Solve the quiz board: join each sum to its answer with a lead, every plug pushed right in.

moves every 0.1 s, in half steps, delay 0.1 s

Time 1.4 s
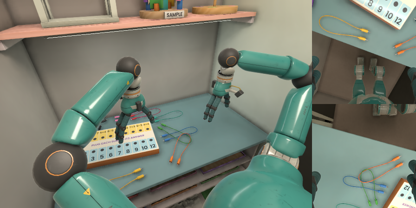C533 R563609395500600500423500436126t500425646i512574647m488574647e635567384 L476603364500600500577500564126t500575645i512426647m488426647e449569299

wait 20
L504502501501502498500
L511504506503502492500
L517508507504504488500
L524510511505506484500e493508500
L533512512507508478500e492508497
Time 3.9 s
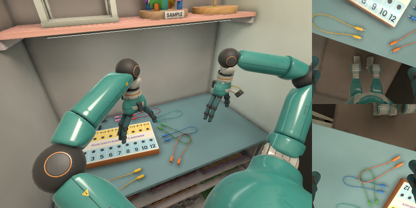C533 R563609395500600500423500436126t500425646i512574647m488574647e635567384 L479604365507600502579494561126t500575645i512426647m488426647e448570299

L539510514509508472500e488512496
L544508515511508468500e485516497
L550502517513508465500e484520495
L556498519512506459500e482522497
L559490521515504456500e481524496
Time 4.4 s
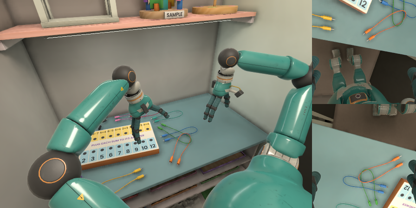C533 R563609395500600500423500436126t500425646i512574647m488574647e635568384 L492606370535593510577465553126t500575645i512426647m488426647e445574299

L559482521518502451500e479526492
L556474522516500447500e478528489
L552462524518496446500e478528489
L544454528519492444500e477532488
L532446531518486441500e477534488
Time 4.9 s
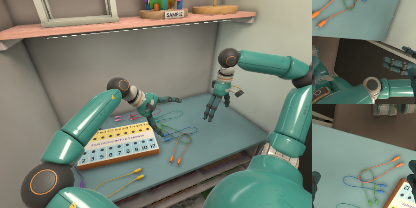C533 R563609395500600500423500436126t500425646i512574647m488574647e635567384 L507599376570568522554429545126t500575645i512426647m488426647e439581297

L517438535515480439500e476536485
L500434537513474438500e476538482
L481436543512468439500e477536481
L460442548508464442500e479532477
L442452549502460444500e480538480
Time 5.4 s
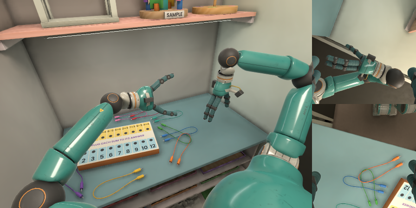C533 R563609395500600500423500436126t500425646i512574647m488574647e635567384 L509579387587512549492408538126t500575645i512426647m488426647e433590292

L422466552498454446500e479540475
L408484551492450450500e481534471
L398504547486448452500e483536475
L399518540478450452500
L407522528474456448500
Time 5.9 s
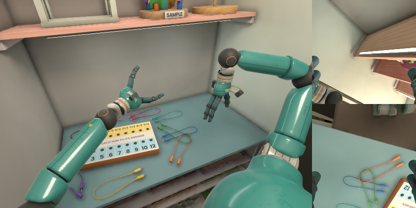C533 R563609395500600500423500436126t500425646i512574647m488574647e635568384 L485574402553482583435429526126t500575645i512426647m488426647e428599286

L423520517472462444500e492530491
L430524511469464440500e492534497
L436536503469466440500
L438548494470466443500e492532497
L443554486470468446500e495532494
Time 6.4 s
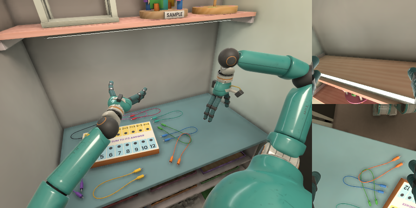C533 R563609395500600500423500436126t500425646i512574647m488574647e635567384 L464582405513490599403480510126t500575645i512426647m488426647e426608283

L449560478468470449500e496528495
L457564471467470453500e496524492
L460572463469472457500e497526490
L464576458467474463500e497528490
L468578452465474470500e497524488
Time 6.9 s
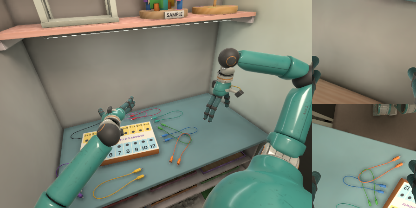C533 R563609395500600500423500436126t500425646i512574647m488574647e635567384 L450601397487521597405524482126t500575645i512426647m488426647e424616281

L475574449466478475500e498520489
L480574446467480478500e498518486
L486568445468482479500e498516486
L489558447470484483500e498514489
L492550450472486487500e499514492
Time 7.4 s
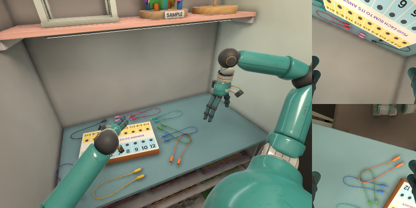C533 R563609395500600500423500436126t500425646i512574647m488574647e635568384 L444621383477553582418535455126t500575645i512426647m488426647e424622277

L494542454476488489500e499512492
L495534459480490490500e500506493
L498528466483492493500e499508492
L499522474488494496500e499508494
L499516482490496497500e500504497
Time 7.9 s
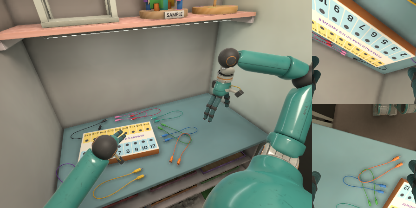C533 R563609395500600500423500436126t500425646i512574647m488574647e635567384 L443632371476569568425531441126t500575645i512426647m488426647e423625274

L499508487
L501502496498498499500
hold
hold
hold
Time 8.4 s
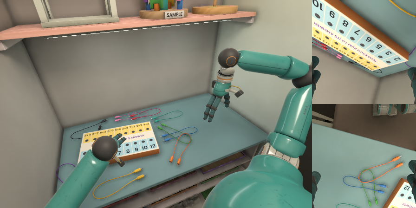C533 R563609395500600500423500436126t500425646i512574647m488574647e635567384 L443634369475572565427530439126t500575645i512426647m488426647e423626273

hold
R500500503
R504502511503504502500
R509508524505506506500
R512514538506510509500
R514518552506514512500e527538520 L500500500
R513524559509514514500e529548524
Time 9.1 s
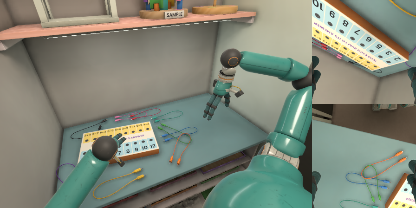C533 R565610400496600503420498440126t500425646i512574647m488574647e638572386 L443633369475572565427530439126t500575645i512426647m488426647e423626274

R511532566511516516500e529562534
R503540570513516517500e523570539
R492548571511514518500e514578545
R477552568511512518500e502584551
R461552563513510519500e488584553
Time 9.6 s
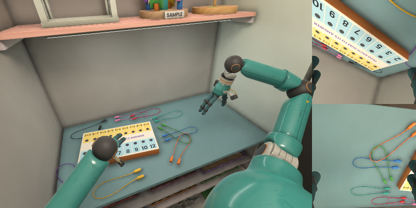C533 R565620418481597514413490451126t500425646i512574647m488574647e645589396 L443633369475572565427530439126t500575645i512426647m488426647e423626273

R442554554516506519500e474586555
R423548540516502519500e455584558
R409540525516498519500e444572553
R401530514516496519500e437558545
R396520500517492517500
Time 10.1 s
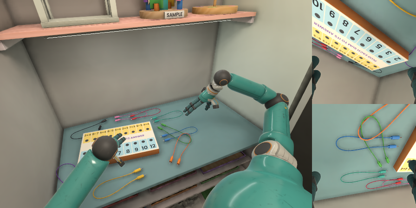C533 R547633431464589527414480452126t500425646i512574647m488574647e636612411 L443633369475572565427530439126t500575645i512426647m488426647e423626274

R395510487517490517500
R401502479517490517500e428528527
R410496474515490516500e436518520
R424492471514490515500e442516514
R442492474512492511500e453510510
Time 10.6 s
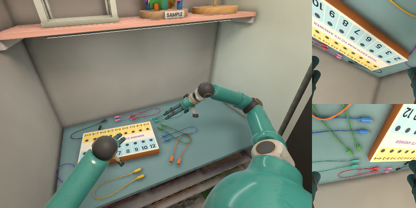C533 R519635427448578535423474442126t500425646i512574647m488574647e615622420 L443633369475572565427530439126t500575645i512426647m488426647e423626274

R460494480507494508500e468506506
R477496488504496505500e483502503
hold
hold
hold
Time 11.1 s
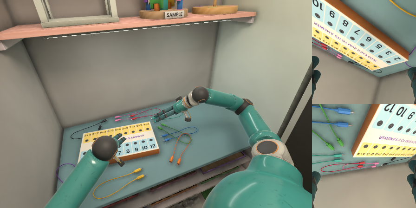C533 R509633423441572537427473437126t500425646i512574647m488574647e607624422 L443633369475572565427530439126t500575645i512426647m488426647e423626274

R500500500
Rt500504500i500496500m500496500 L500498500498500499500t500496500i500504500m500504500
Rt500512500i500488500m500488500 L504488498492500497500t500488500i500512500m500512500
L508478496485500494500t500488500i500512500m500512500
Rt500510499i500490499m500490499 L521476488469500487500t500490500i500511500m500511500
Rt500507500i500489500m500489500 L533480482455502484500t500493500i500511500m500511500e512434558
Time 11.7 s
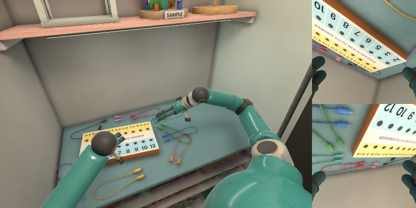C533 R509633423441572537427473437111t500435646i512563647m488563647e607624422 L444631368477576561428529437111t500565646i512437647m488437647e424623277

Rt500506500i500489500m500489500 L540488480447502481500t500495500i500511500m500511500e515418553
Rt500506500i500488500m500488500e500500500 L541500475445500480500t500495500i500511500m500511500e518424546
Rt500506500i500489498m500489498 L538520476447500481500t500494499i500511498m500511498e520440540
Rt500507500i500488493m500488493 L534534478450500480500t500492499i500511493m500511493e520454537
Rt500508500i500487487m500487487 L525540486463500486500t500492500i500512488m500512488e512478524
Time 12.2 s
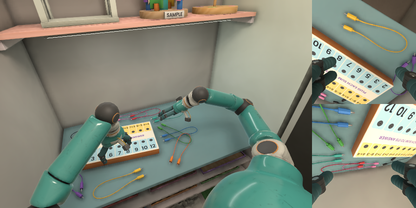C533 R509633423441572537427473437084t500445646i512547646m488547646e607624422 L454631361493598518431508428085t500555646i512453646m488453646e428605290

Rt500509498i500488486m500488486 L512538494480500493500t500491498i500512486m500512486e506488509
Rt500509494i500490491m500490491 L504524498492500497500t500491494i500511490m500511490
Rt500509491i500490496m500490496 Lt500491491i500511495m500511495
Rt500510488i500491499m500491499 Lt500490488i500510499m500510499
Rt500511489i500494499m500494499 Lt500489490i500505500m500505500
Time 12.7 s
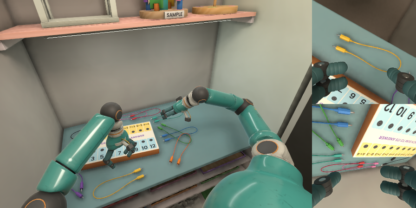C533 R509633423441572537427473437051t500459640i512528631m488528631e607624422 L458638359500600500431500427052t500541640i512472631m488472631e430602293

Rt500509493i500495500m500495500 Lt500491493i500505500m500505500
Rt500507497i500496500m500496500 Lt500493497i500504500m500504500 B503500496
Rt500506499 Lt500494499i500503500m500503500 B511502485
Rt500505500 Lt500495500 B524504468
B536505451
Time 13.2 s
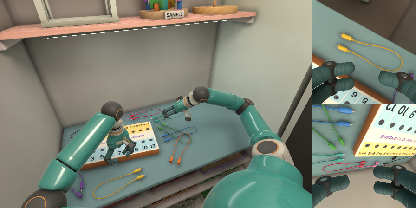C533 R511633424442572538426473438029t500473629i512520631m488520631e609624423 L458638361500600500430500429030t500527629i512480631m488480631e428602297

Rt500506498i500496498m500496498 Lt500494498i500504498m500504498 B544505441
Rt500502500i500499500m500499500 Lt500498500i500501500m500501500 B547505437
Rt500504499i500497499m500497499 Lt500496499i500504499m500504499 B545505438
Rt500501501i500502501m500502501 Lt500499501i500498501m500498501 B538504447
B529503460
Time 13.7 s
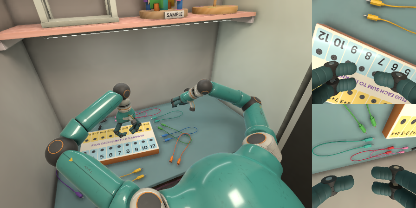C533 R525633451451572550415473455021t500479629i512517630m488517630e621624427 L461638400500600500416500445022t500521629i512483630m488483630e419602343

B516502478
hold
hold
hold
hold
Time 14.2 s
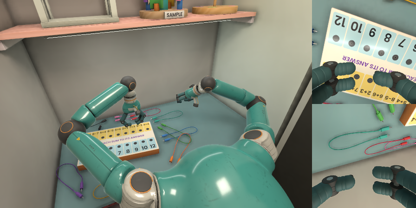C533 R533633459455572553412473462022t500480629i512519631m488519631e627624428 L465638413500600500412500452023t500521629i512481631m488481631e418602360

hold
hold
hold
E503500
E509500
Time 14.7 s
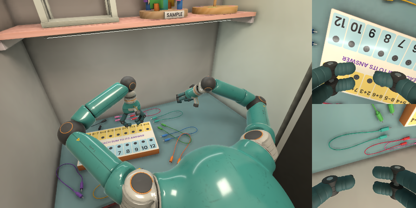C533 R533633459455572553412473462022t500480629i512519631m488519631e626624428 L465638413500600500412500452023t500521629i512481631m488481631e418602360

E513501
E511501
hold
hold
hold
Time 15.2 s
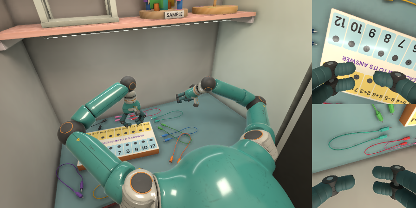C533 R533633459455572553412473462022t500480629i512519631m488519631e626624428 L465638413500600500412500452023t500521629i512481631m488481631e418602360

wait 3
L482500512504502501500e497492492
L462502526508502501500e493484484
L435504545510504502500e488494480
L411506562512504503500e491508490
L400510568514504503500e492510493
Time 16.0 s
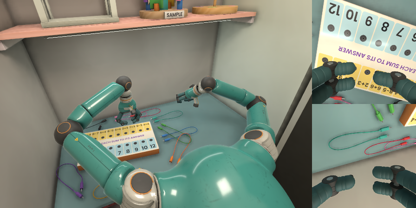C533 R533633459455572553412473462022t500480629i512519631m488519631e627624428 L457638419499600505411501454023t500521629i512481631m488481631e416600357

L400514568516506504500
L400516568516506504500
L401518571514504503500
L404524570514504503500
L405530568516504504500
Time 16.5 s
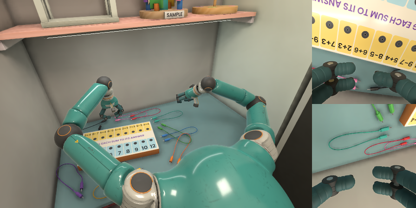C533 R533633459455572553411473462022t500480629i512519631m488519631e626624428 L429642438497598517409505458023t500521629i512481631m488481631e416604358

L405538566516504504500
L411548564514506503500
L421566559513504505500
L433578551513504505500
L458570531509502504500
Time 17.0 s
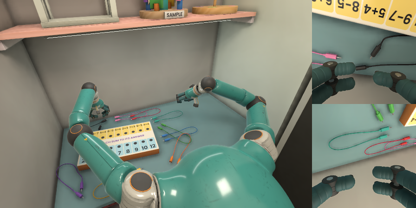C533 R533633459455572553411473462022t500480629i512519631m488519631e626624428 L404654456495595530407507463023t500521629i512481631m488481631e421612367

L482554514
L495528507504500501500
hold
hold
L500500500
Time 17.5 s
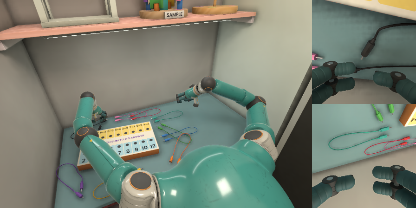C533 R533633459455572553412473462022t500480629i512519631m488519631e626624428 L398666461494594534407507464023t500521629i512481631m488481631e423618370

L500502500
L498512499505502498500
L499522497512502496500
L498526495519504495500
L500522496524506494500
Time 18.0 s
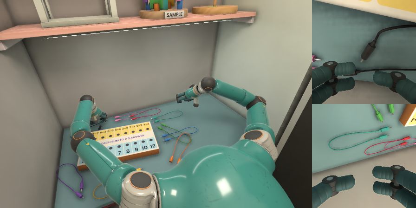C533 R533633459455572553412473462022t500480629i512519631m488519631e626624428 L398669461496592540407511466023t500521629i512481631m488481631e420621367

L498524495524504492500
L498526495524504492500e468522451
L498530495519504495500
L500530496512504496500
L501528498
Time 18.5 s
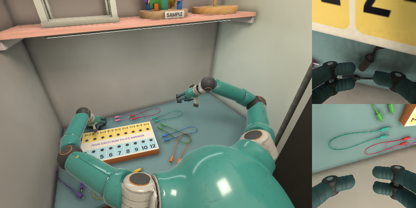C533 R533633459455572553412473462022t500480629i512519631m488519631e627624428 L397676460503582557406522473023t500521629i512481631m488481631e411627354

L500522500502500501500
L501512503
L500508500
hold
Lt500496501i500504500m500504500
Lt500495501i500505500m500505500
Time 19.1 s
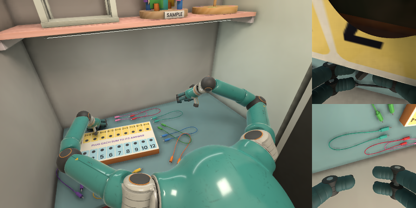C533 R533633459455572553412473462022t500480629i512519631m488519631e626624428 L397679460503581559406522474022t500520629i512481631m488481631e410630352

Li500505500m500505500
Lt500497500i500505500m500501500
Lt500497500i500505500m500499500
Lt500497500
Lt500501500i500501500m500501500
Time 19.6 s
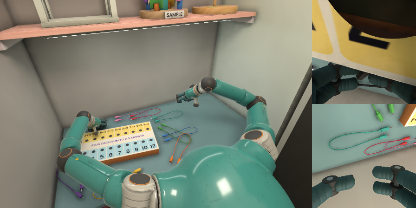C533 R533633459455572553412473462022t500480629i512519631m488519631e626624428 L398679460503581559406523474012t500514630i512487630m488485631e410630352

Lt500496497i500505498m500506498
Lt500490493i500510495m500511495
Lt500487491i500512494m500512494
Lm500509495
Lt500486491i500514493m500506499
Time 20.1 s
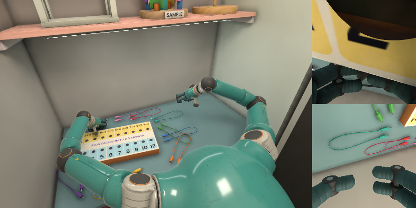C533 R533633459455572553412473462022t500480629i512519631m488519631e626624428 L397679460503581559406523474004t500512628i512488630m488493626e410630352

Lt500487492i500514493m500500503
Lt500490494i500513494m500497505
L501504498t500492495i500511495m500495505
L501498498t500494496i500510496m500493505
L500488500t500496497i500508496m500492505
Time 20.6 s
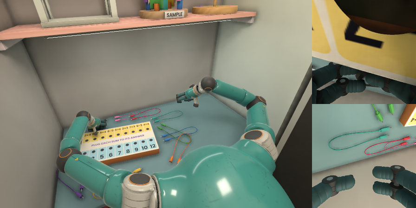C533 R533633459455572553412473462022t500480629i512519631m488519631e626624428 L397678460503581559406523474003t500511629i512487631m488495628e410630352

L499466502t500498498i500507496m500493504
L500448500t500500499i500506497m500495502
L500462500i500505498
L500488500i500506497m500499500
Lm500503498
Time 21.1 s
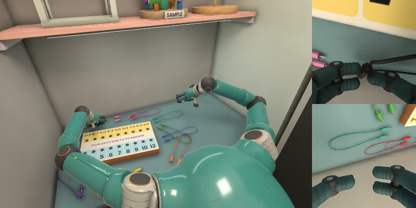C533 R533633459455572553412473462022t500480629i512519631m488519631e626624428 L397670460503581559406522474008t500513629i512488631m488487631e410626352

Lt500497498
L501498498
L507490492
L516478481499498497500
L530458467493492495500
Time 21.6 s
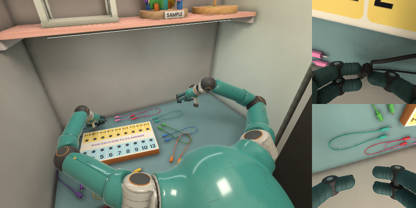C533 R533633459455572553412473462022t500480629i512519631m488519631e626624428 L399669458503581559406523474007t500513629i512488631m488490629e410626351

L544444455490486492500
L550440449487480490500t500496498i500506497e486454469
L551444447483476489500
L551448447479472488500t500495497i500507496m500501499
L552450443479470488500m500502499
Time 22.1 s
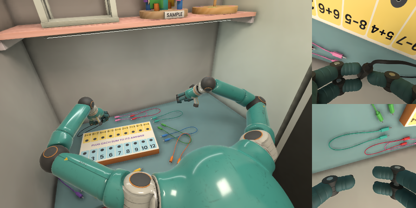C533 R533633459455572553411473462022t500480629i512519631m488519631e626624428 L411655445501587549415526455007t500513629i512488631m488490629e406616343

L554456439479468488500t500494496i500508495
L555464438478466489500m500502499
L555470436480466492500t500493496i500509495
L556476434481468493500m500501500e502474494
L557480432481468493500i500507497e501476492
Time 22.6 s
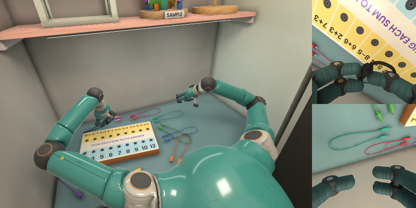C533 R533633459455572553411473462022t500480629i512519631m488519631e626624428 L426645427497595532436522427005t500512629i512488631m488493627e406609341

L557486432483470495500t500494497e502478494
L557490430484474496500
L557492430486476497500t500495497i500507497m500499501
L556494429488478497500t500496498i500506497m500498501
L552494432490482498500t500497498
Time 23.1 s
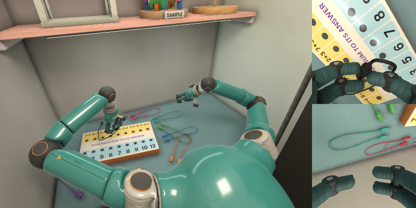C533 R533633459455572553412473462022t500480629i512519631m488519631e627624428 L440642410494598518456513411004t500512629i512488631m488494628e406603338

L541496445i500505498
L526500465496496499500t500498499
L513500484i500504498m500498501
Lt500499499
Lm500498502
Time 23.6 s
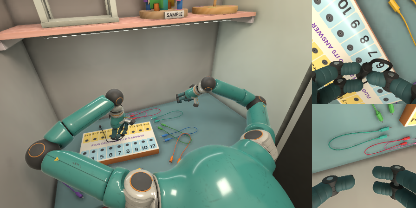C533 R533633459455572553412473462022t500480629i512519631m488519631e627624428 L450641397493599512464509407006t500512630i512488632m488492628e406602336

hold
Lt500498499m500499501
Lt500497498m500501500
L500498506499504502500t500498499m500500499
L495494517500512504500
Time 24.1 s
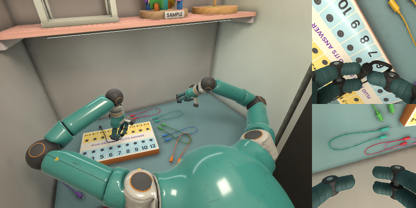C533 R533633459455572553412473462022t500480629i512519631m488519631e627624428 L450641397493599512464509407007t500513629i512488631m488491630e406602336

L490492537500526511500m500499501
L483494560498544521500m500499501
L477496575495556528500t500497498e525496557
L476496579495558530500e528494556
L474496571493556529500m500501500e527490547
